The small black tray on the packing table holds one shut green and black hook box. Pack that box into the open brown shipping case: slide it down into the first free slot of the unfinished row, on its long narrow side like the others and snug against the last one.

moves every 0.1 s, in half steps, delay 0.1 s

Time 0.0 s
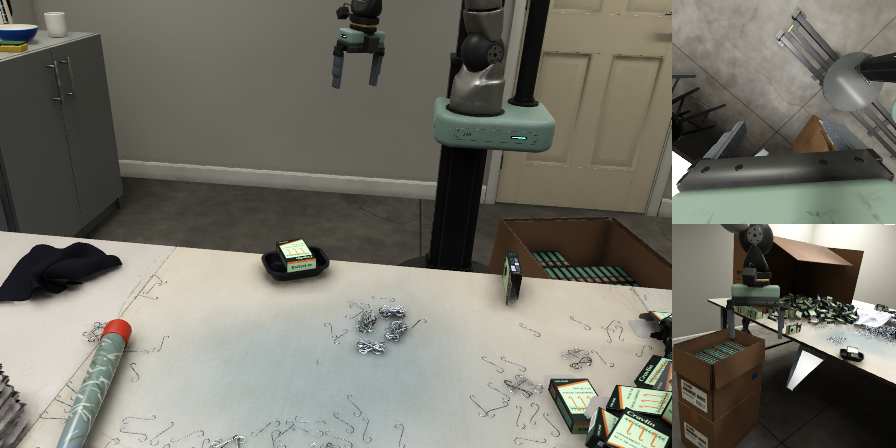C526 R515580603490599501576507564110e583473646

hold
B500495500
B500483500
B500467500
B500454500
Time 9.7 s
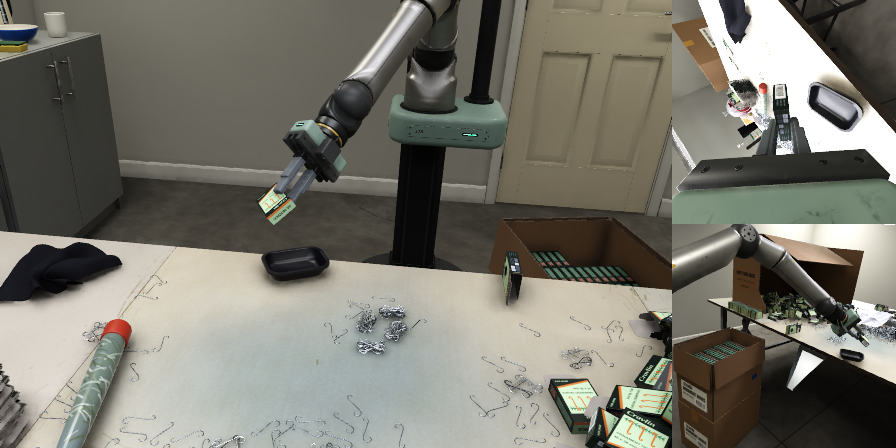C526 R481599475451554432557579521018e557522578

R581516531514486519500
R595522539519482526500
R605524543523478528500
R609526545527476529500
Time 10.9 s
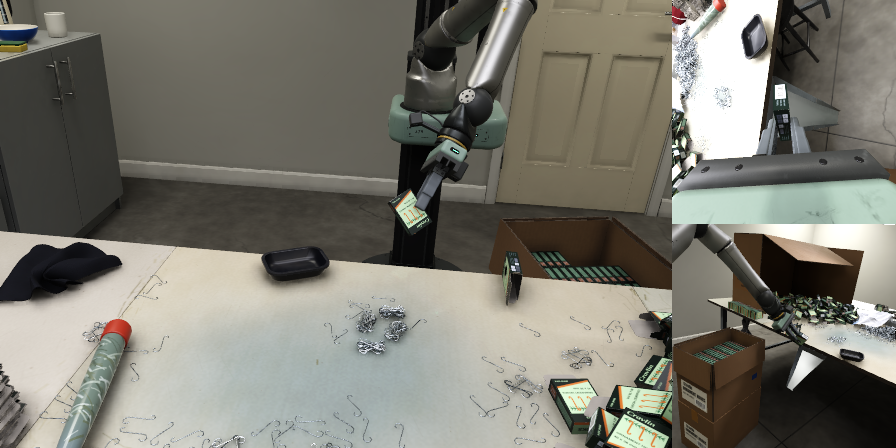C526 R546616502454574452486548587018e602511590

R601524544550460510500e459474506
R598524544550460507500e467488500
R601526544550458503500
R598524544547458499500
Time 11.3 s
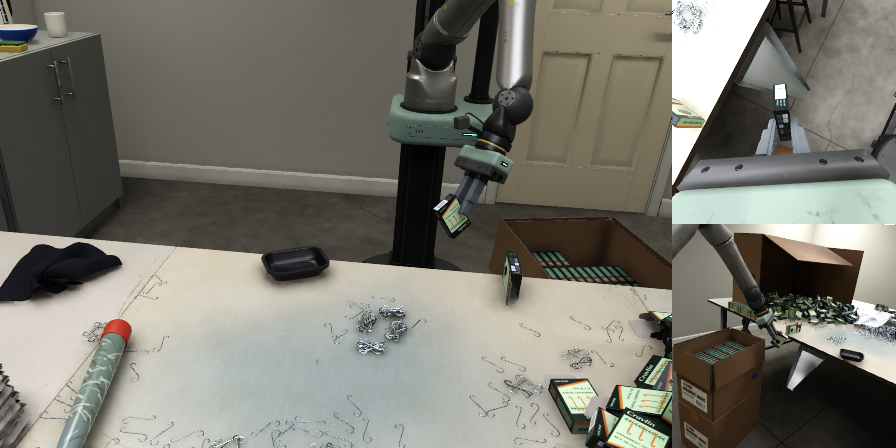C526 R568622512459586470456511589018e594505592

R599522545548458497500
R599524545546456495500
R602524546546456491500
R605526549546456488500
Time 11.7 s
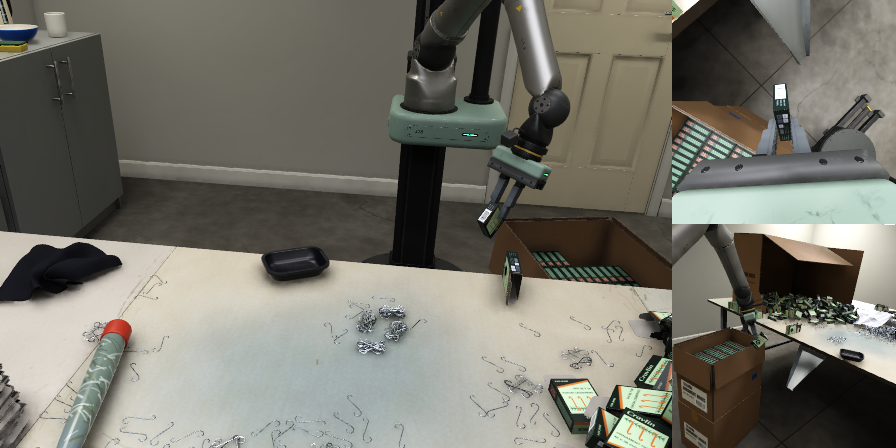C526 R590627523467594490429482569018e590507589

R606528548544456485500
R609530551541456481500
R610534552540458480500
R608538554537460479500
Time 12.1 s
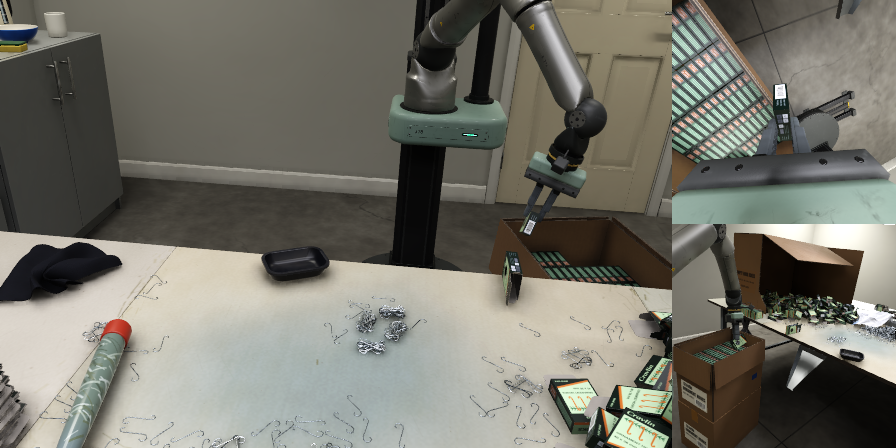C526 R611632532475596509411474537018e590516582

R605544556535464476500
R601546557529468475500
R593546553524476479500
R581546547520484483500
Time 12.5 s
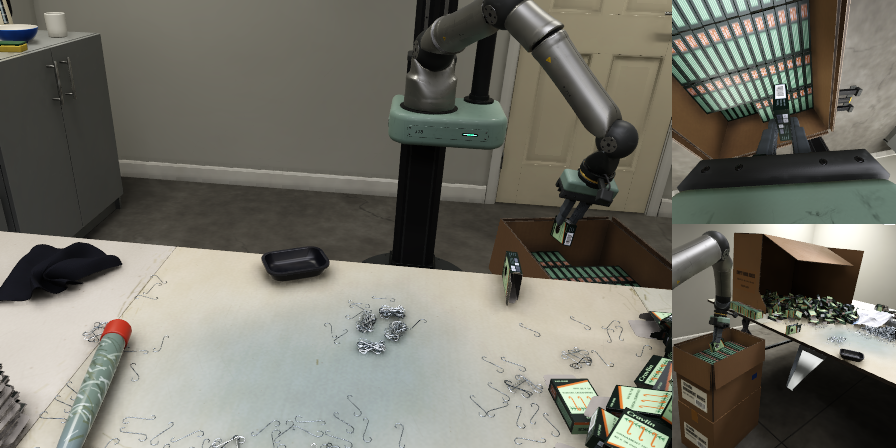C526 R637642546486594532401486499018e594531576

R563542540516494488500
R550536533511500492500
R536528525506502495500
R525520516503502498500
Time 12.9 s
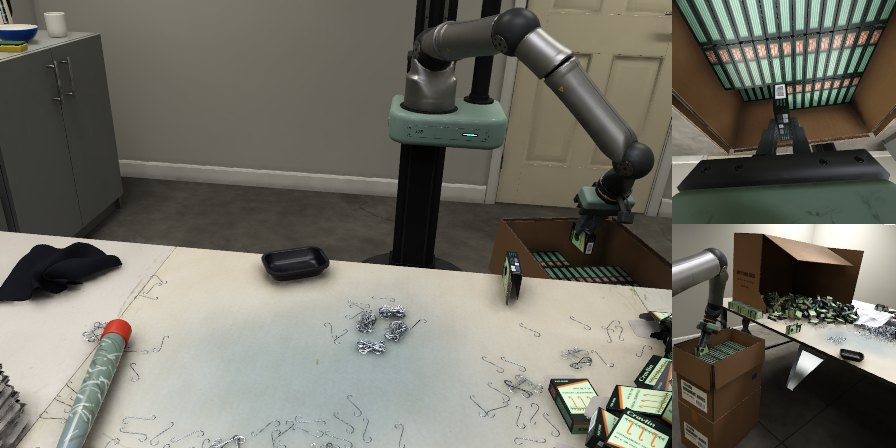C526 R652652555493590543400496491018e600543573

R512510509502502499500
R502504503
hold
hold
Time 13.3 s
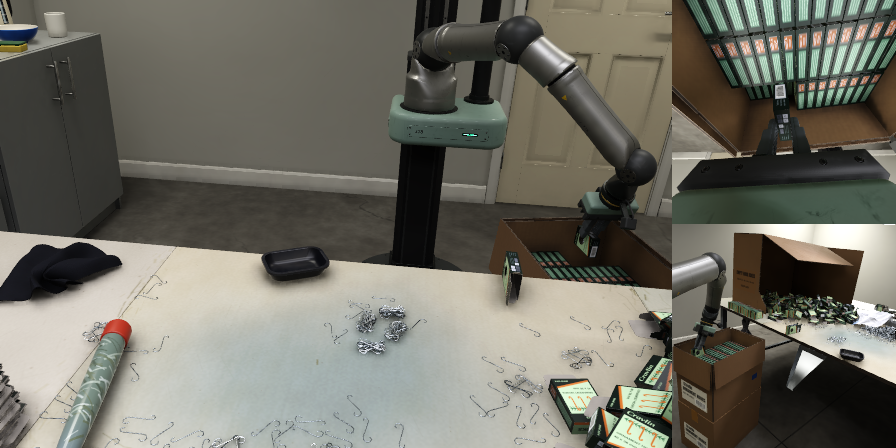C526 R656654557494589545400497492018e601546573

hold
R497508510
R494516519502498499500
R492520523
R494522522503500500500
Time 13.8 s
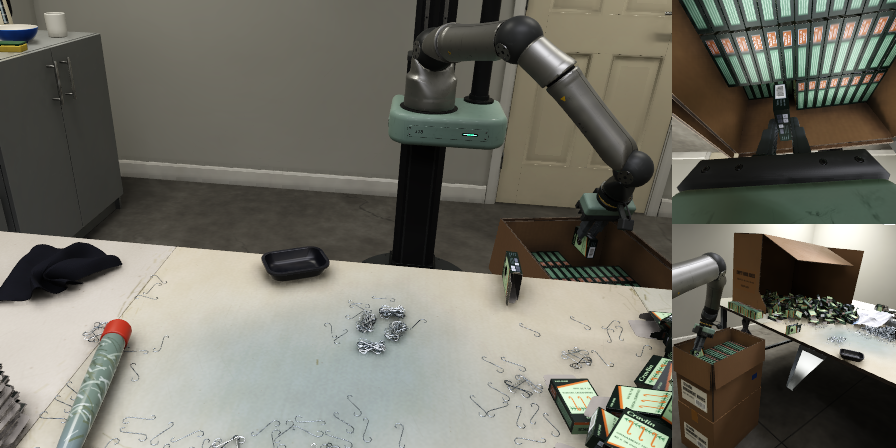C526 R655656560494589545400498492018e601546573

R494524519
R495528514e506508501
R496530508
R500532503
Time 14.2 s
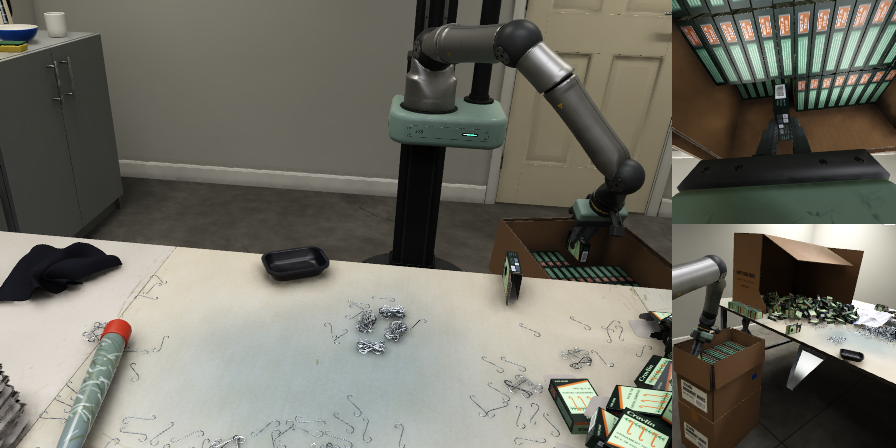C526 R654662564494589546400498492018e601548573

R500534500
R500532500
R500530500
R499528498
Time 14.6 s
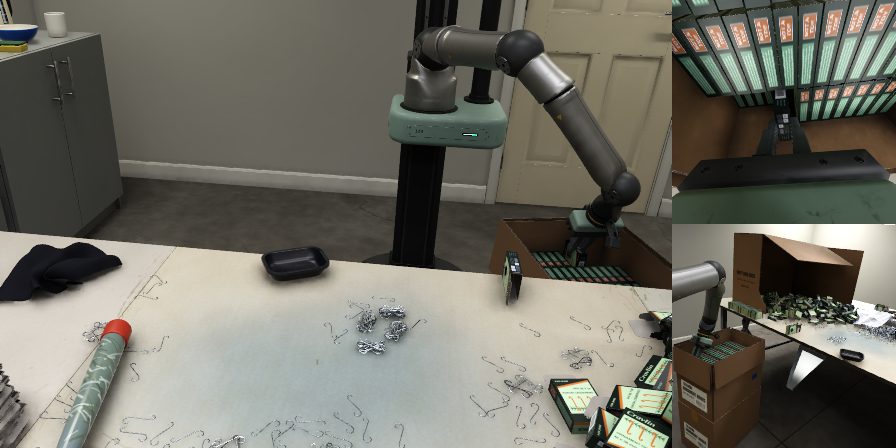C526 R654669564494588546400498491018e603554572

R500524500
R500518500
R500514500
R500512500
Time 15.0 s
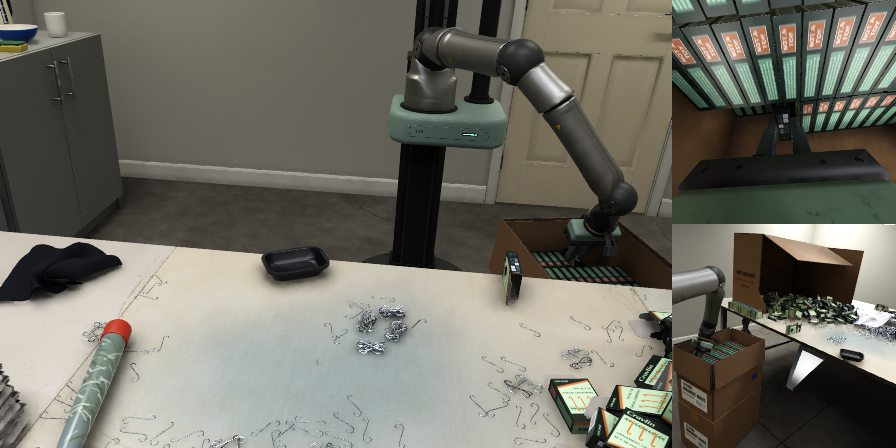C526 R654674564494589546400498491018e604558572

hold
hold
R502504499
R502506499500498500510
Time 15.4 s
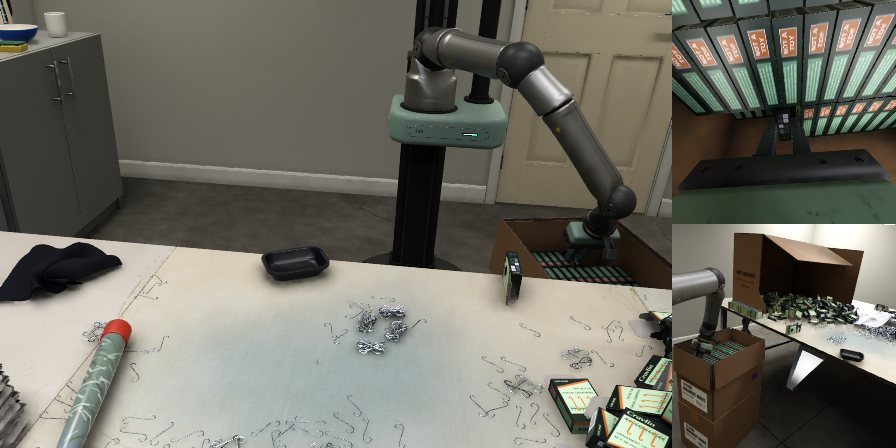C526 R654676564494589546400498492018e604559572

R500506500499498498503
hold
R500500500
hold
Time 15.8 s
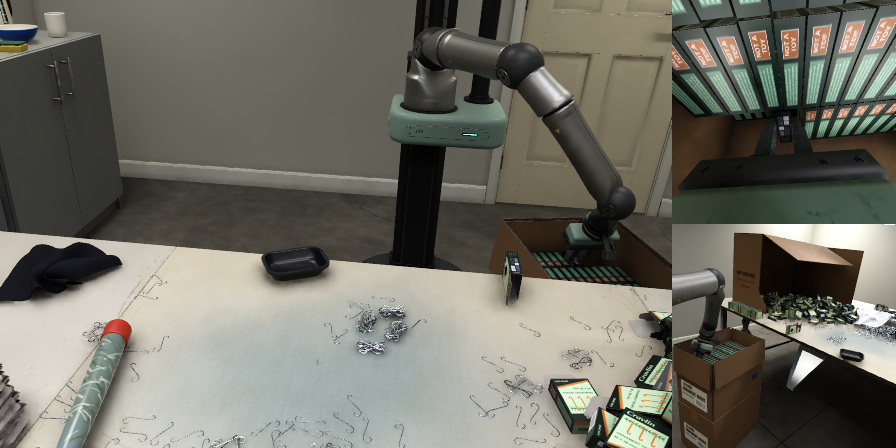C526 R654677564494589546400498491021e604560572

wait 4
R500494500
R500486500
R500478500
R502474499
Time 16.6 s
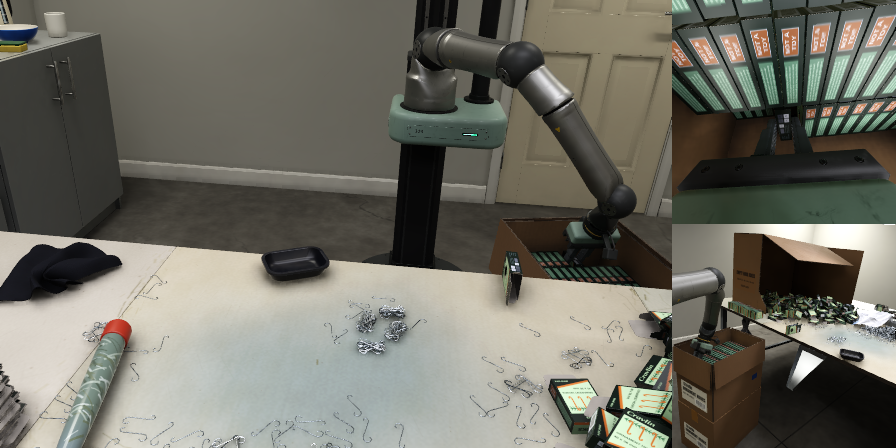C526 R654675564494589546400498491021e604559572

R508478501500500497500
R518484504502500493500
R529492505501500492500
R538498507500500490500
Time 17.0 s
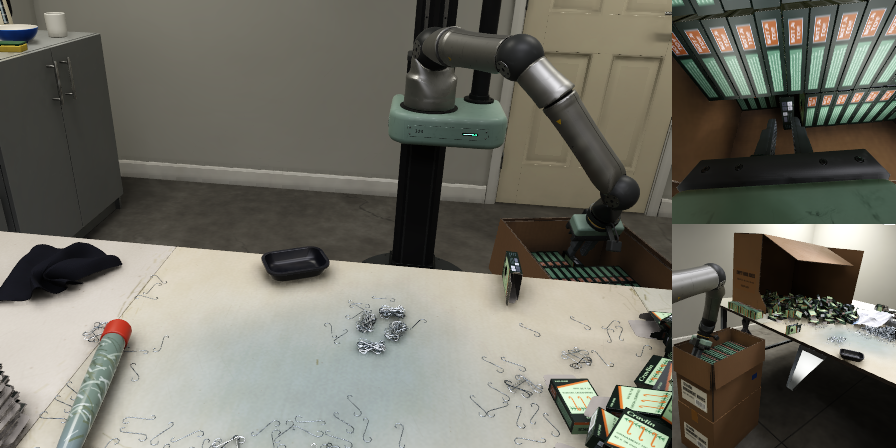C526 R656670564496589546400501491021e603555572

R533504507500500490500
R521512504501500492500
R511524502501500494500
R503534500
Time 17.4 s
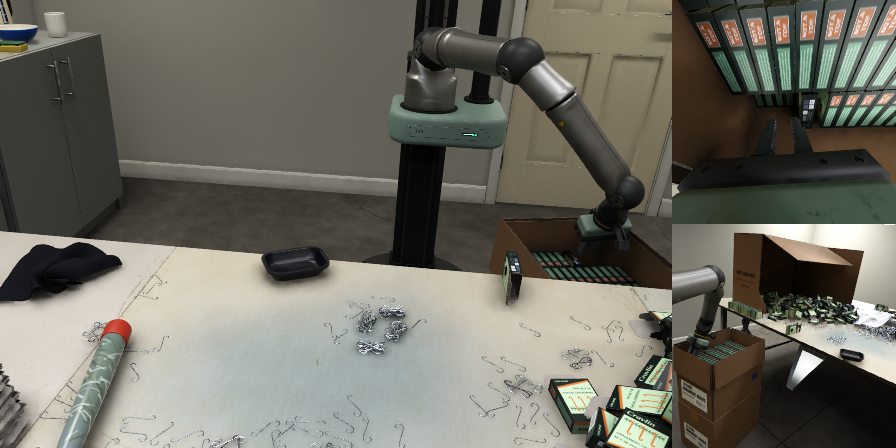C526 R662671566502589546401508490021e604558572

R497534500500500503500
R496528501499500506500
R492514499499500508500
R486506498499500508500
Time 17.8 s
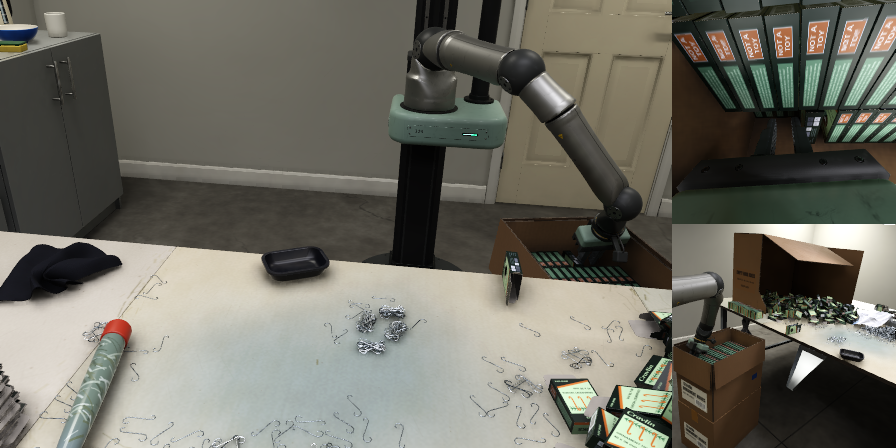C526 R662678566501589546401506490021e606564572

R485502496499500508500
R484500499
R486498498500500503500
R486500498
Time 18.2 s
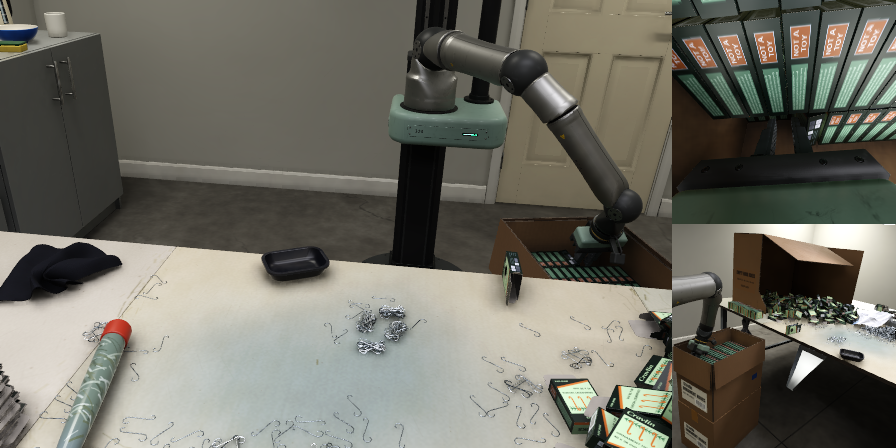C526 R659679565496589546400501490021e607563573

hold
R497498500
R503492500
R506482501
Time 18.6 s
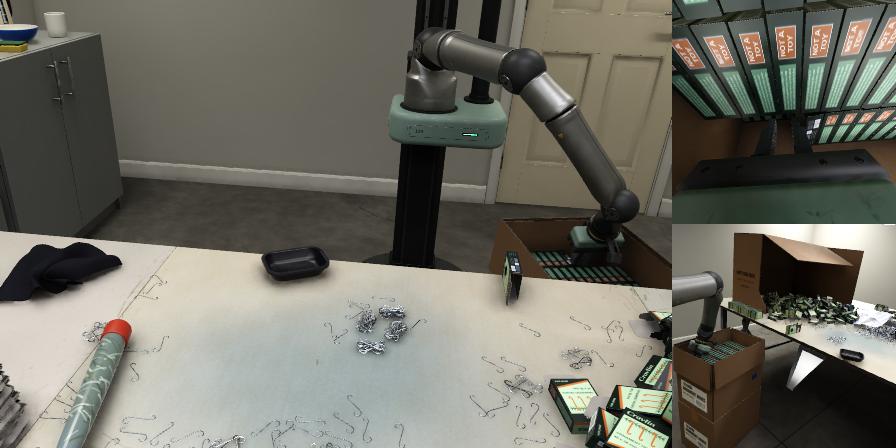C526 R658679565496589546400500490021e606563573

R506468501
R503456498500500500506
R500444493497500500500
R495434486492500499533
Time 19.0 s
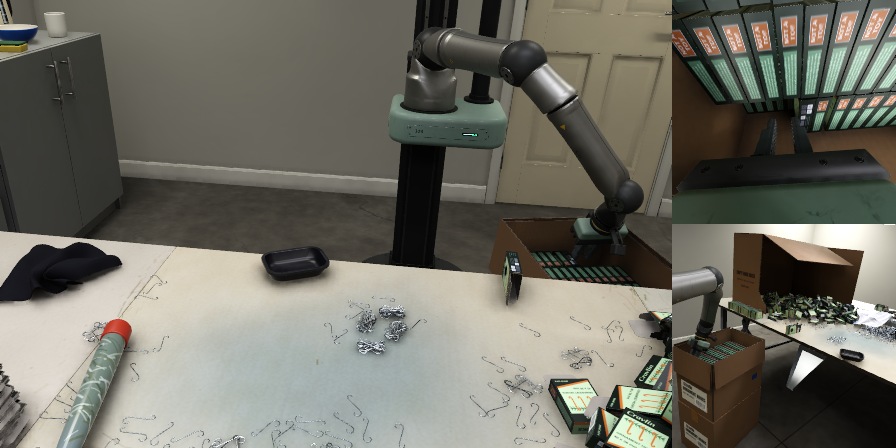C526 R658672565496589546400500490027e605557573

R491430482489500498500
R490432480487500500530
R491438482487500500500
R492444483487500500518
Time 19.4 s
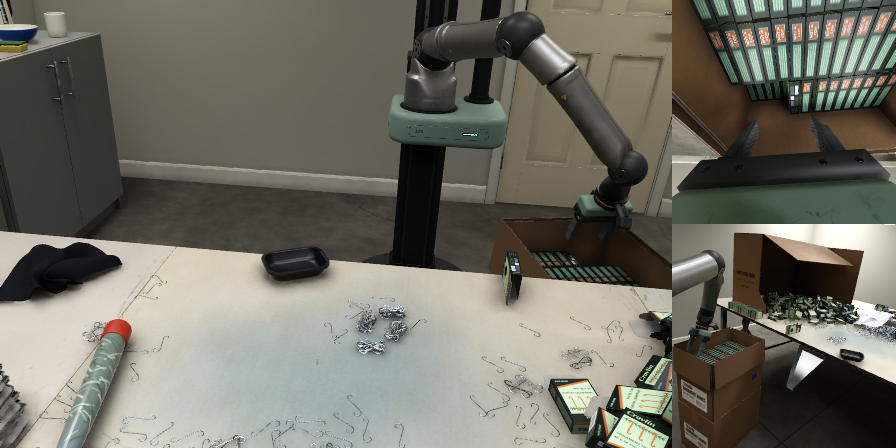C526 R657657561497592538400500491086e602542574

R493452488490500500500
R494460489494498499506
R496470491496498498500
R497478492497500500500
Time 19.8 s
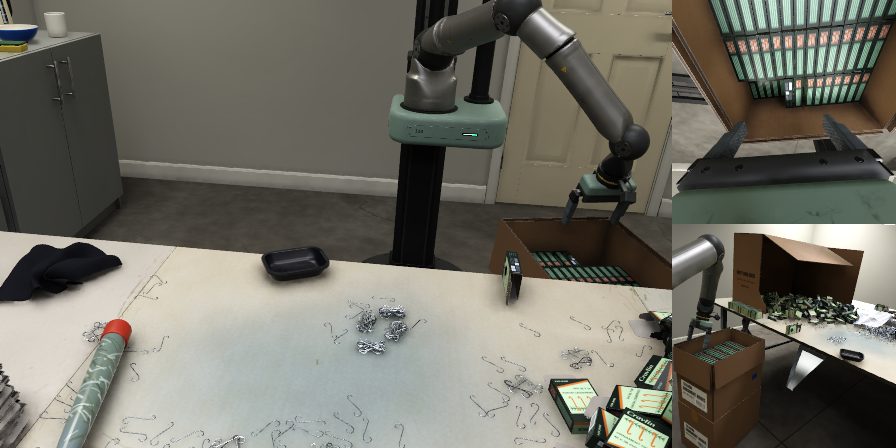C526 R655646558497595531400500490110e599531577

R498488497
hold
hold
hold
R505518506503500500461
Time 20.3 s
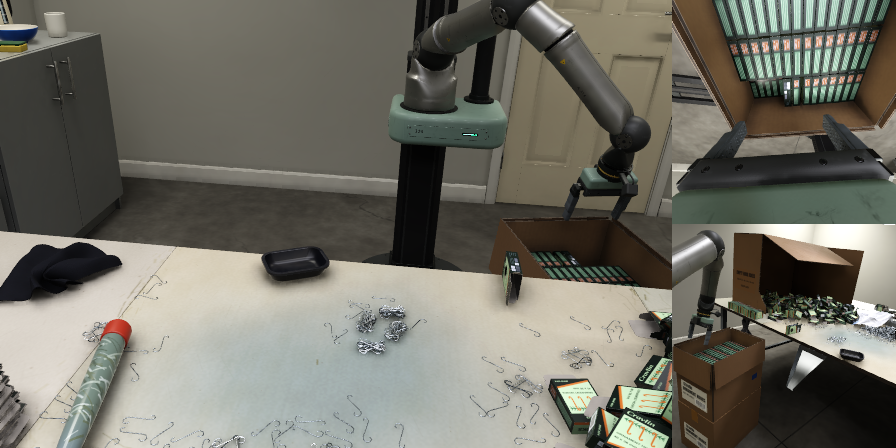C526 R655643557497595530400500490110e598529578

R511536514506500501460
R514552519511500502460e522548489
R515558524517500502460e523562488
R515560524517502502460e520568487
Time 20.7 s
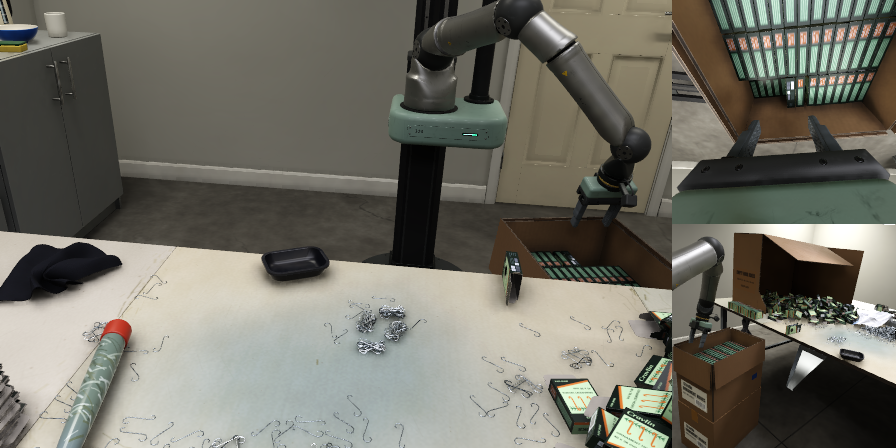C526 R656648559497594533400500490068e601535576

R516558521516502501482e516564491
R512552516510500500500
R508548511506500501500
R503538508
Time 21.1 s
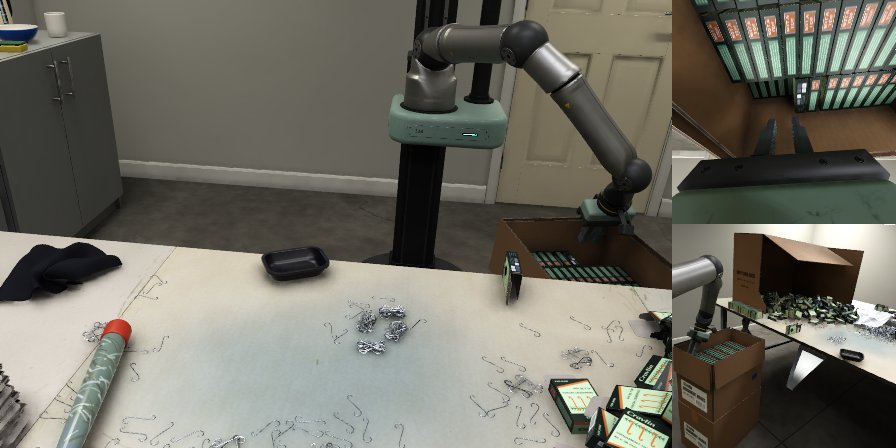C526 R660663565496589545400500491021e605550574

R501530502
R500516500
R500506500
hold
